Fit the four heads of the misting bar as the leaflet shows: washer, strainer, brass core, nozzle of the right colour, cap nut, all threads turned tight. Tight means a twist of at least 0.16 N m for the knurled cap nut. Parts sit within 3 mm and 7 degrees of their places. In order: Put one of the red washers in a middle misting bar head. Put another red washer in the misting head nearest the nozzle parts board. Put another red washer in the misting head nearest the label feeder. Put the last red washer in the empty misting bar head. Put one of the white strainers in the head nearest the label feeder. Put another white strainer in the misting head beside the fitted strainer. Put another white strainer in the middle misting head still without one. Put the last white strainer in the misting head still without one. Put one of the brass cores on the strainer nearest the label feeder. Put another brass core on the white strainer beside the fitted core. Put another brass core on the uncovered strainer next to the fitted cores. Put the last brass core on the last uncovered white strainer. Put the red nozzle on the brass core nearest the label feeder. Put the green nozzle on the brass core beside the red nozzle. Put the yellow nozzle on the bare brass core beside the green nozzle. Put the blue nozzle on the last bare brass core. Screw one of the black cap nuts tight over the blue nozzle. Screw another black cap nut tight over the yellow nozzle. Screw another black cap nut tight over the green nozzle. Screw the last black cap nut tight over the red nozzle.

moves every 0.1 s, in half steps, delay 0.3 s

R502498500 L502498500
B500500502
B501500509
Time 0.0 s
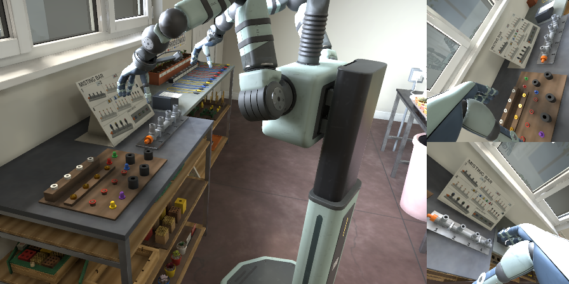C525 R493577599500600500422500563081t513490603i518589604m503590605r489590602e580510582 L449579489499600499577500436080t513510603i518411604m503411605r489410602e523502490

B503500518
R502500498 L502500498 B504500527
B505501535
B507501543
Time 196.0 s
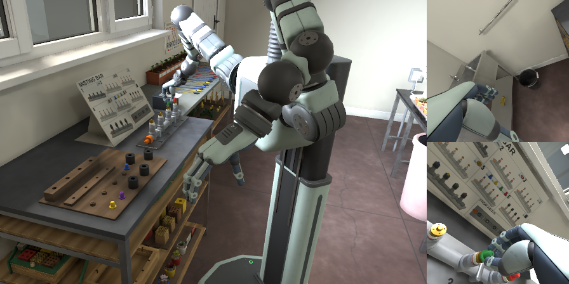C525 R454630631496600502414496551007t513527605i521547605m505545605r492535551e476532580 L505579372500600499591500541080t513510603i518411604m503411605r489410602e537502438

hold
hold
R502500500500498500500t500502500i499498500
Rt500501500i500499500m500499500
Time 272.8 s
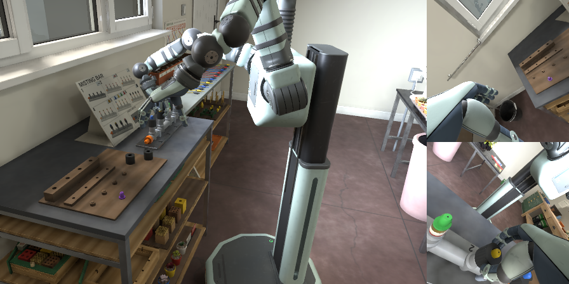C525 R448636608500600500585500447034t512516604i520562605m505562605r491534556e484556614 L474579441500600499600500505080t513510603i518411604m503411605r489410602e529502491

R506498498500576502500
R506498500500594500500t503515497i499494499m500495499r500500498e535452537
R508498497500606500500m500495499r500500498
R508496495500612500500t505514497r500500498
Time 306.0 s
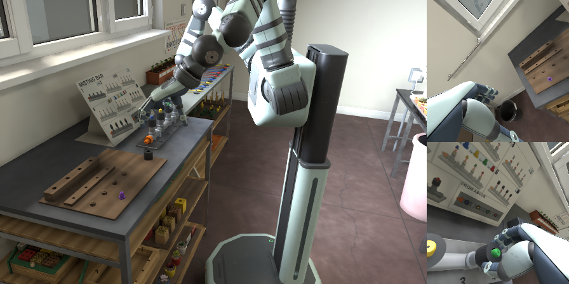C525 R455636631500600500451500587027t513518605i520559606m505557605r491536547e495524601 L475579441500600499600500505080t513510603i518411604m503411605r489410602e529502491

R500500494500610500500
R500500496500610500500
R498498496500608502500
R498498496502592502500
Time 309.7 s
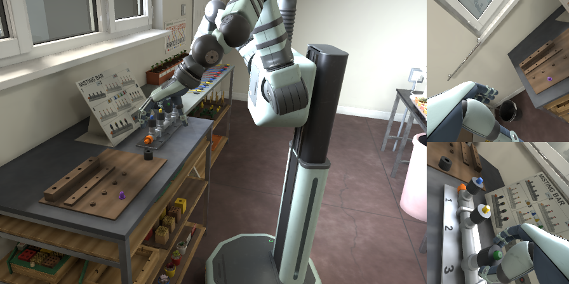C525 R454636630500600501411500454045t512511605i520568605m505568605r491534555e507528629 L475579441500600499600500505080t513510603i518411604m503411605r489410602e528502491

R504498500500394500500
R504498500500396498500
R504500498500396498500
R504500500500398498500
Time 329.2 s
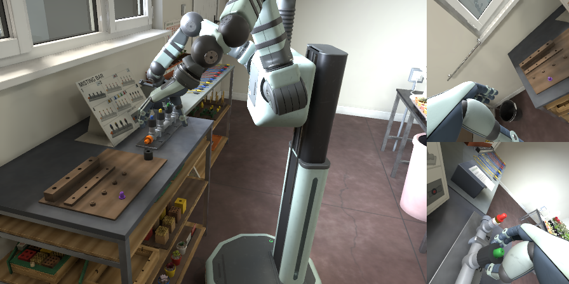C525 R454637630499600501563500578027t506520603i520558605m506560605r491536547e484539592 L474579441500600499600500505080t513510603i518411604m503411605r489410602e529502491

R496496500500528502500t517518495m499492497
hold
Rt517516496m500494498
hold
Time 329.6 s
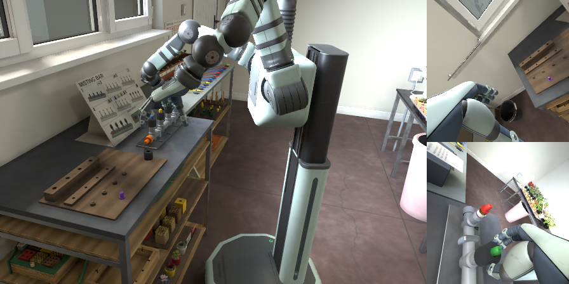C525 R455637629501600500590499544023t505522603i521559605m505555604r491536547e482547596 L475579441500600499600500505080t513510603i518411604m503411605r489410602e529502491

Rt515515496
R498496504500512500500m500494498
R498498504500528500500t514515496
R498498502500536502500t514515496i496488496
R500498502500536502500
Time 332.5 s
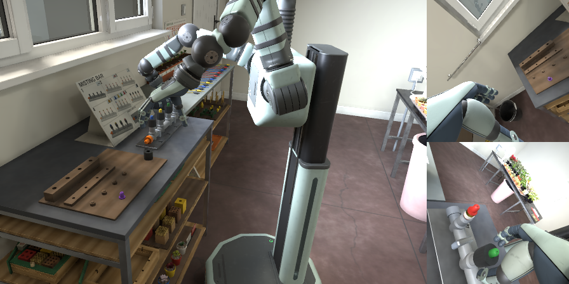C525 R454633630500600500599500515054t513506605i519573605m505573605r492534555e482549600 L474579441500600499600500505080t513510603i518411604m503411605r489410602e529502491

R496440446500410500500
R493458438500406500500
R492474430500406500500
R490486423500406500500e551454432
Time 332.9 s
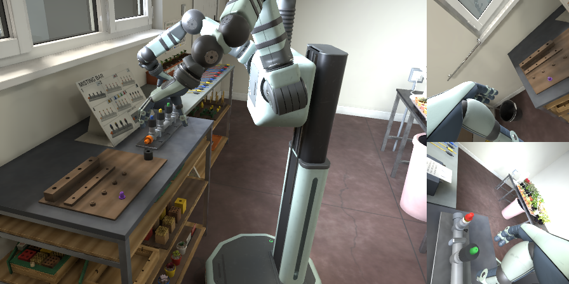C525 R453617625499600500586501550056t513505605i519574605m505573605r492534556e487534589 L474579441500600499600500505080t513510603i518411604m503411605r489410602e529502491

R489496415500406500500
R491502408500408500500e543470456
R490506404498406500500e533476487
R488512405498406500500e522482502
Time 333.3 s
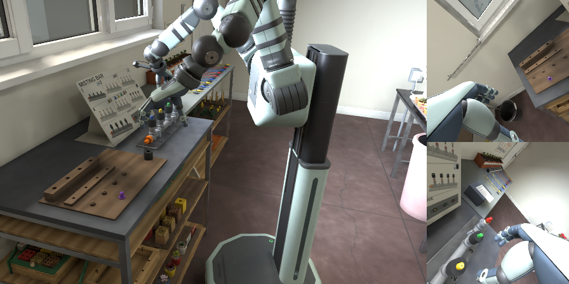C525 R451611609500600500531500595056t513505605i519574605m505573605r492534556e498520574 L475579441500600499600500505080t513510603i518411604m503411605r489410602e529502491

R489518407498406500500e513488507
R489522409498406500500e501494514
R491528412498408502500e493502513
R491536416498406502500
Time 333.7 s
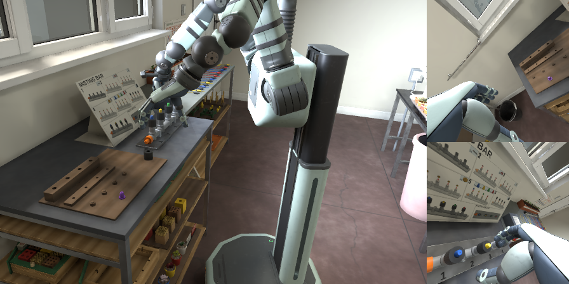C525 R449613588500600501460500591056t513505605i519574605m505573605r492534556e507514569 L475579441500600499600500505080t513510603i518411604m503411605r489410602e529502491

R492546422500406500500
R494556430500408500500
R495564436498408500500
R494566446498412500500
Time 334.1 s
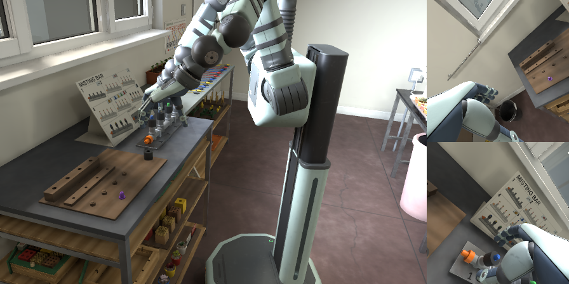C525 R446619568500600501409500541056t513505605i519574605m505573605r492534556e506514571 L474579441500600499600500505080t513510603i518411604m503411605r489410602e529502491

R495564456498424500500
R497560466498440500500
R500552480498462500500
R501542490500480500500
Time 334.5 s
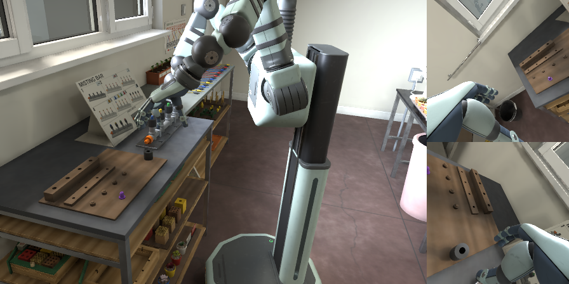C525 R445633553500600501404500473056t513505605i519574605m505573605r492534556e496522578 L474579441500600499600500505080t513510603i518411604m503411605r489410602e529502491

R502530496500492500500
R502518500
R502508502
hold
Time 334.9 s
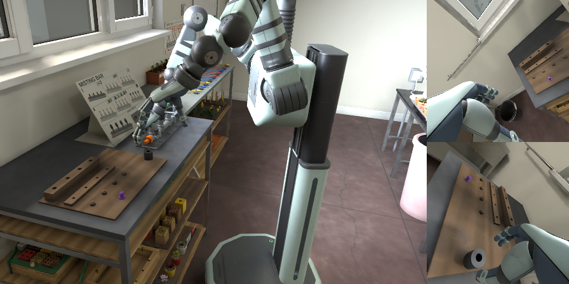C525 R444644547500600501417500444056t513505605i519574605m505573605r492534556e488533581 L474579441500600499600500505080t513510603i518411604m503411605r489410602e529502491

hold
hold
hold
hold
R500498504
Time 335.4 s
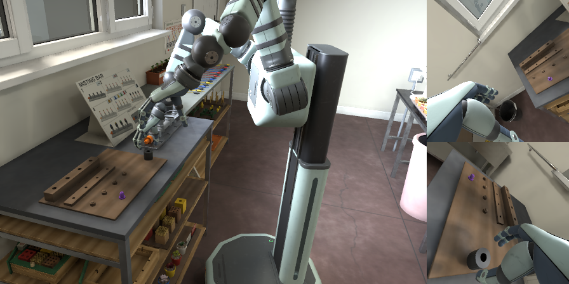C525 R444647547500600500418500443056t513505605i519574605m505573605r492534556e486535581 L474579441500600499600500505080t513510603i518411604m503411605r489410602e529502491

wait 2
R502510502t500501500m500499500
R502524502t500504500i501496500m500496500
R502532502t500505500i501495500m500495500
R502530502t500505500i500495500m500495500
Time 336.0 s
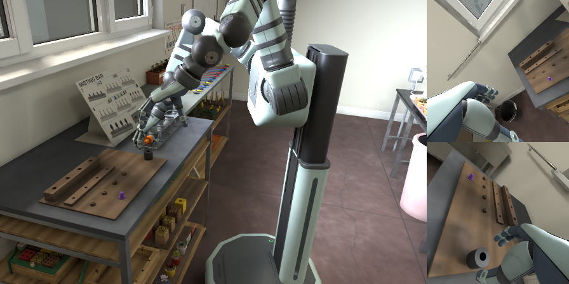C525 R444647548500600500418500443056t513505605i519574605m505573605r492534556e486535581 L474579441500600499600500505080t513510603i518411604m503411605r489410602e529502491

R502522502t500504500i500495500m500495500
R502514502t500504500i500495500m500495500
R502506500t500504500i500495500m500495500
Rt500504500i500495500m500495500
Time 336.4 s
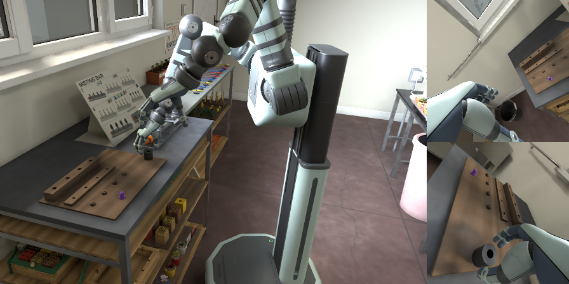C525 R444653548500600500418500443047t513509605i520569605m505569605r492534556e484540581 L474579441500600499600500505080t513510603i518411604m503411605r489410602e529502491

Rt500504500i500495500m500495500
Rt500504500i500495500m500495500
Rt500504500i500495500m500495500
Rt499500500i500499500m500495500
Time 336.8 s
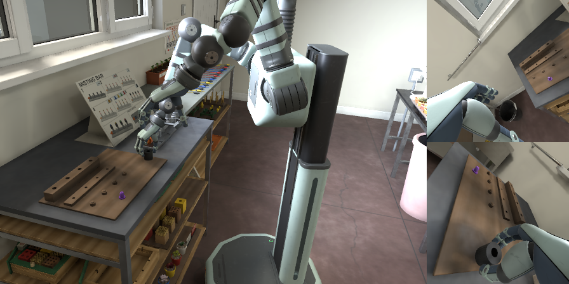C525 R444655548500600500418500443037t513514605i520563605m505563605r492534556e483542581 L474579441500600499600500505080t513510603i518411604m503411605r489410602e529502491

Rt500501500i500499500m500499500
Rt500507499i499496499m500498499r500500499
R502496502t501513498i499494499m500496498r500500497
R502486502t501512498
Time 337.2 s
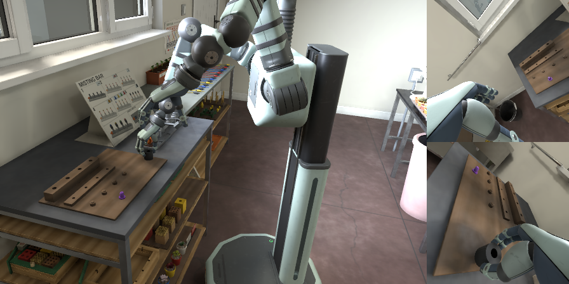C525 R444655548500600500418500443031t513516605i520560606m505558606r492534556e483542581 L474579441500600499600500505080t513510603i518411604m503411605r489410602e529502491

R502468502t501512498i499494499m500495498
R502442502500498500500i499493499r500500498
R506422506500494500500r500500498
R518412519500482500500r500500498
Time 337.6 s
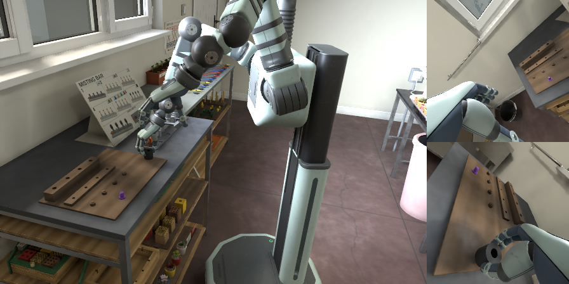C525 R444654548500600500418500443029t513517605i520559606m505558605r492534553e483541581 L474579441500600499600500505080t513510603i518411604m503411605r489410602e529502491

R529410536500466500500t501512497i499493498r500500498
R540422555500450500500t501513497m500494498r500500498
R552438568498436500500t501515497i499492498r500500498
R554448578498426498500m500493498r500501498
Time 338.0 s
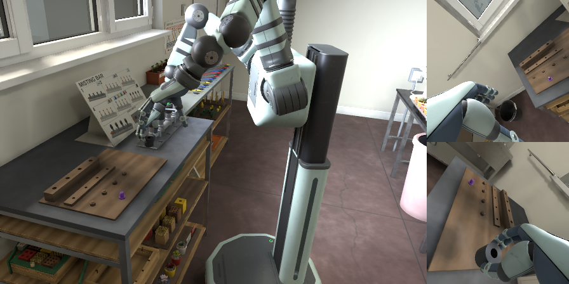C525 R446638550500600501422500438029t513517605i520559606m505557605r492534551e490528584 L474579441500600499600500505080t513510603i518411604m503411605r489410602e529502491

R553454582500422498500r500501498
R549460588500416500500
R545466593500412500500r500501499
R538472599500408498500
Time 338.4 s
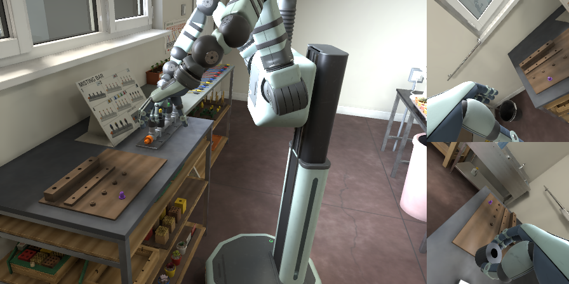C525 R456624564500600500457500410028t512517604i520559605m505557605r492534549e500519600 L475579441500600499600500505080t513510603i518411604m503411605r489410602e529502491

R530478604502404498500
R523484607502400500500
R519488607502402500500
R513492607502408498500
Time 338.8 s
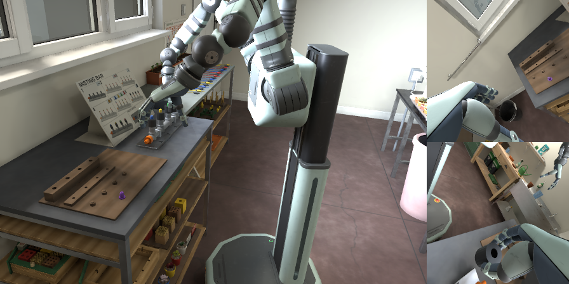C525 R465616584499600500521500402028t512517605i520559605m505557605r492536547e503518609 L475579441500600499600500505080t513510603i518411604m503411605r489410602e529502491

R509494608502416498500
R501498608502428500500
R493502609502442500500t502515497
R484508606502462498500
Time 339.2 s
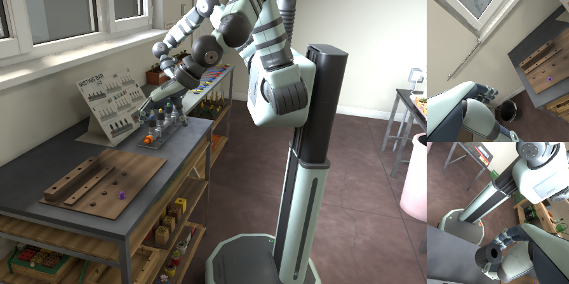C525 R469613607499600500581501441028t512517605i520559605m505557605r492536547e498523606 L474579441500600499600500505080t513510603i518411604m503411605r489410602e529502491

R478514600502478500500
R477518592
R476516580502498500500
R481516562
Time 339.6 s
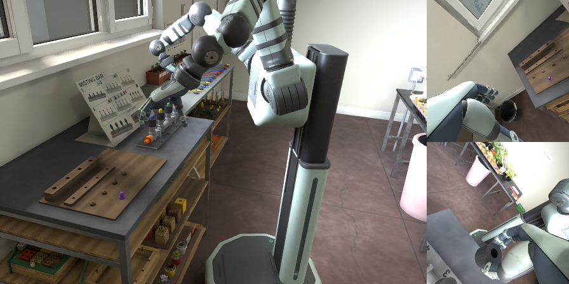C525 R467613631500600500598500480028t513517605i520559606m505557605r492536547e491531606 L474579441500600499600500505080t513510603i518411604m503411605r489410602e529502491

R486516545
R494516523
R499514508
R500508500
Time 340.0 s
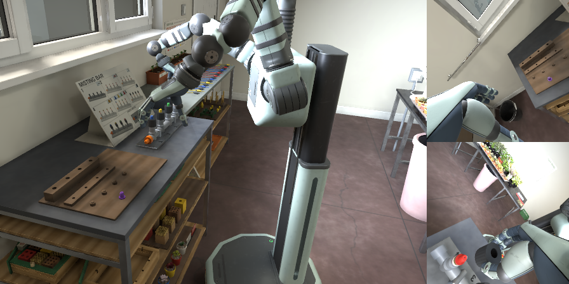C525 R461617649500600500599500484028t513517605i520559606m505557605r492536547e491543621 L474579441500600499600500505080t513510603i518411604m503411605r489410602e529502491

hold
R504498498
hold
R504500498
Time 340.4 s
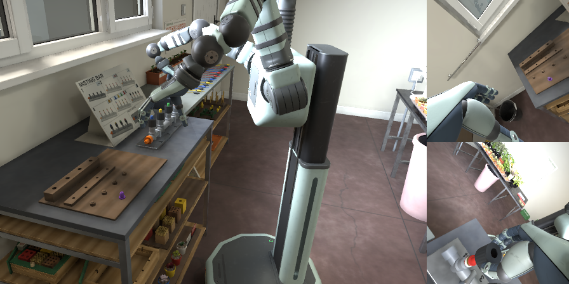C525 R460620652500600500599500484028t513517605i520559606m505557605r492536547e491548624 L474579441500600499600500505080t513510603i518411604m503411605r489410602e529502491

R502508498
R502518498
R504530498e494528506
R504536498e495536510
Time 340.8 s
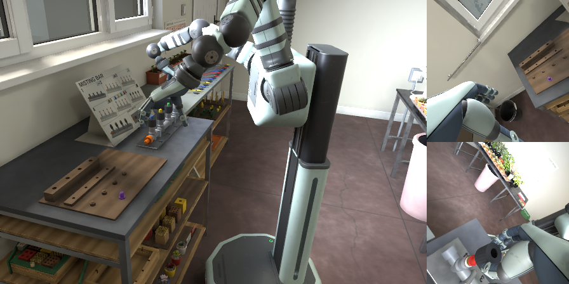C525 R460621652500600500599500484028t513517605i520559606m505557605r492536547e491548623 L474579441500600499600500505080t513510603i518411604m503411605r489410602e529502491

R504534498e493534507
R504530498
R502526498
R502524498
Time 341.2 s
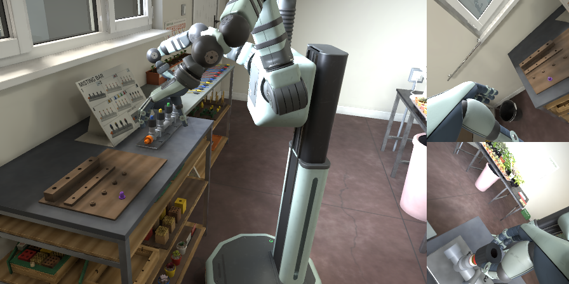C525 R460627652500600500599500484028t513517605i520559606m505557605r492536547e490553624 L474579441500600499600500505080t513510603i518411604m503411605r489410602e529502491

R504520498
R504514498
hold
R502502500
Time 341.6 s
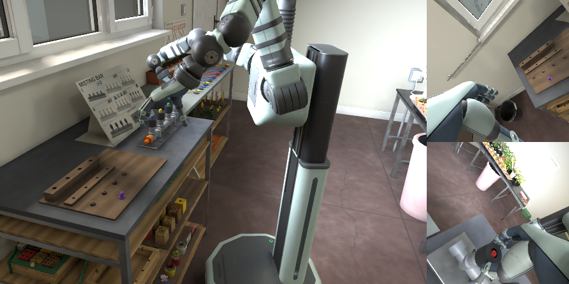C525 R460634652500600500599500484028t513517605i520559606m505557605r492536547e489558625 L474579441500600499600500505080t513510603i518411604m503411605r489410602e528502491

hold
hold
R502502500500526500500
R502502500500556500500
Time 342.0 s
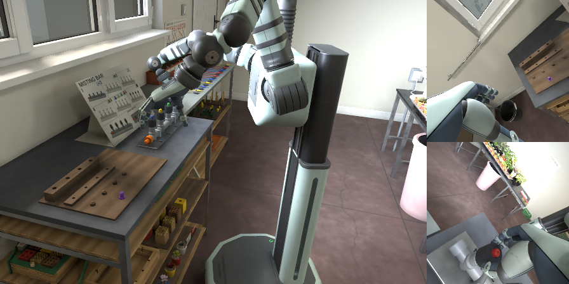C525 R460635652500600500599500484028t513518604i520559606m505558605r492536547e489559625 L475579441500600499600500505080t513510603i518411604m503411605r489410602e528502491

R502502500500582502500
R502502500500600502500
R502504500500608500500
R502504500500610500500
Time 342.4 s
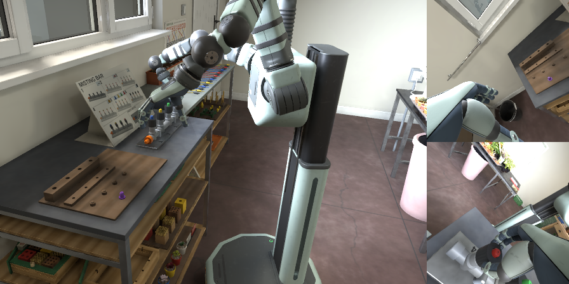C525 R460635652500600501591501457028t512518604i520559606m505558605r492536547e492559629 L474579441500600499600500505080t513510603i518411604m503411605r489410602e528502491

R504502498500610500500
R504504498500608500500
R504504496500608500500
R504504496500610502500
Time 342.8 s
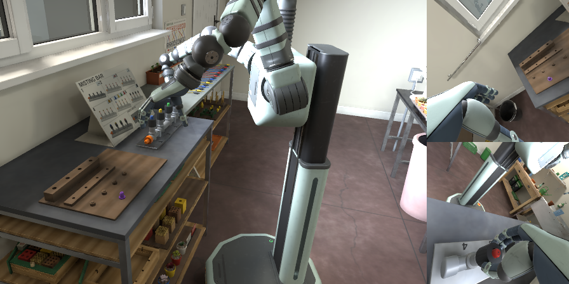C525 R460635652500600501531501405028t512518604i520559606m505558605r492536547e503556641 L475579441500600499600500505080t513510603i518411604m503411605r489410602e528502491

R504504496498610502500e587468533
R504504494498608500500
R504504494500606498500e544462500
R504504494500608498500t505516496m500494498e502446474
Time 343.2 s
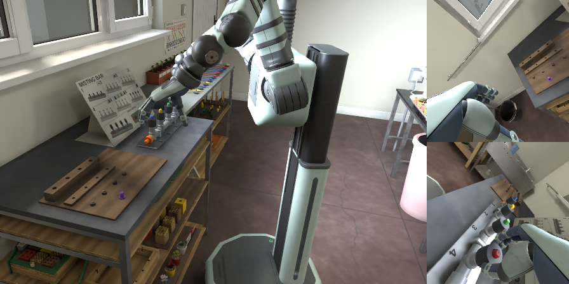C525 R460635652499600501452501413028t512517604i520558605m505557605r492536547e519546649 L475579441500600499600500505080t513510603i518411604m503411605r489410602e528502491

R504504494500610500500e466438453
R504502494498610500500e456448449
R504502494498606502500
R504502494500600502500
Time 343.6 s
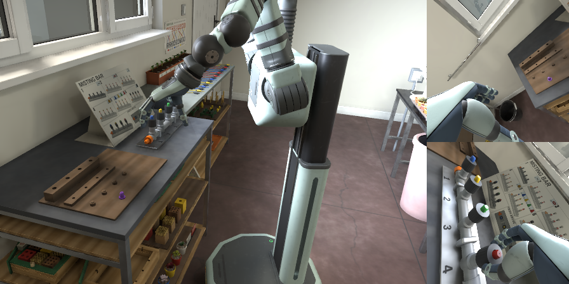C525 R460635653500600501403501475028t511517604i520557605m505557605r492536547e529537649 L475579441500600499600500505080t513510603i518411604m503411605r489410602e528502491

R504502494500596500500
R502502494500596500500t507515497m500492498
R502502494500598500500
R500500494500602500500
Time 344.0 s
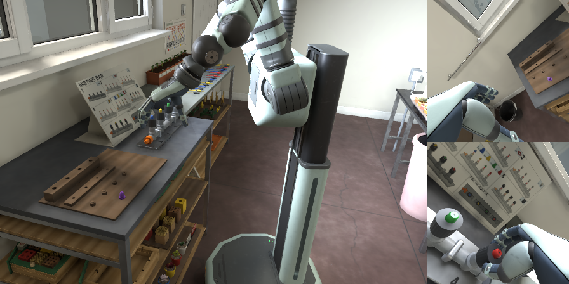C525 R460635653500600500414500551028t511518604i520558605m505558605r492536547e520528639 L475579441500600499600500505080t513510603i518411604m503411605r489410602e528502491

R500500494500608500500
R500500496502610502500
R498500496502610502500
R498500496502610500500
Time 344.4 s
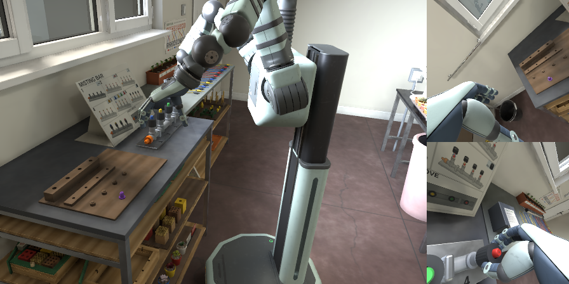C525 R460635653500600500472500596028t513518604i520559605m505558606r492536547e504529626 L474579441500600499600500505080t513510603i518411604m503411605r489410602e528502491

R498500498502608500500
R498500500500608502500
R500498502500606502500e457586469
R500498502502602502500
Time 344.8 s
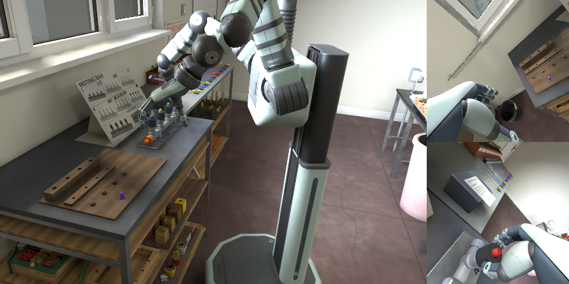C525 R461636652500600501553499585028t513518604i520559606m505558606r492536547e491539617 L475579441500600499600500505080t513510603i518411604m503411605r489410602e528502491

R498498500502602502500e476596478
R498498500500604502500
R500498502500598502500t503514497i499491498m500492497e509556531
R502498502500584500500e518522545
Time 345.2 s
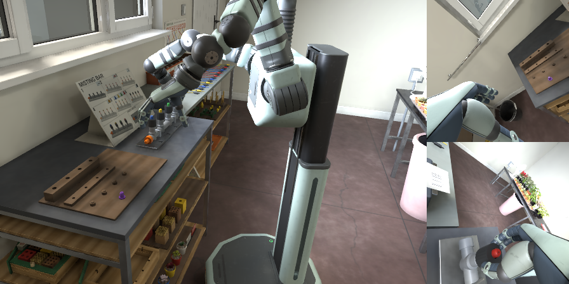C525 R460636652500600500598500522028t513518604i520559606m505558606r492536547e483557611 L474579441500600499600500505080t513510603i518411604m503411605r489410602e529502491

R502498502500562500500e517502541
R502498502502530500500
hold
hold
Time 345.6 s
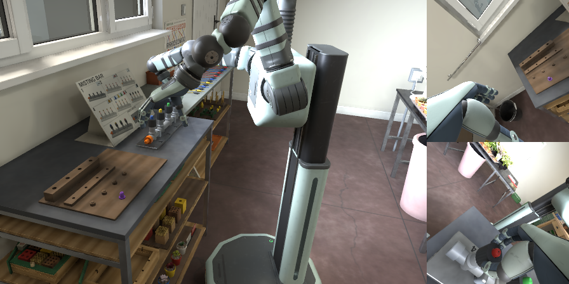C525 R460636652500600500590500456028t513519604i520559606m505558606r492536547e484568616 L475579441500600499600500505080t513510603i518411604m503411605r489410602e529502491

hold
R502498502500498502500t502508499i499494499m500495499
R502498502500496502500t500501500i500499500m500499500
R502498502500496500500t500499500i500501500m500501500
